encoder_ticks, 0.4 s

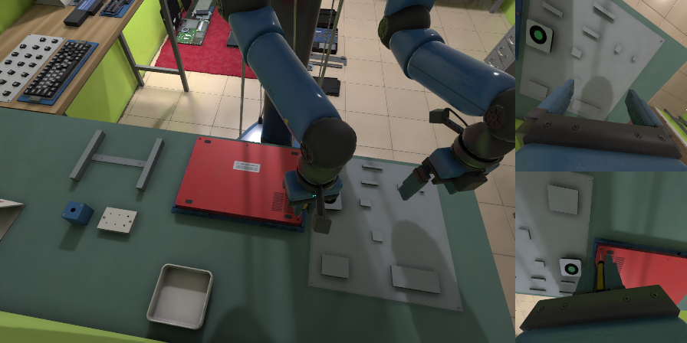R joints -33 35 52 0 -88 -167, 546 86 100, 0 0 -100, 34 -94 0, 18. L joints 17 11 97 0 -108 0, 479 339 136, 0 0 -100, -30 95 0, 94. Torso joints 787. Base. Camera 794 19 633, -51 -7 -86, -16 99 2
1673,2451,2642,2047,1050,149,18,2244,2170,3151,2048,824,2050,94,787,0,0,2048

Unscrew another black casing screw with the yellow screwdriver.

1673,2449,2652,2047,1043,475,0,2244,2170,3152,2049,824,2050,94,787,0,0,2048
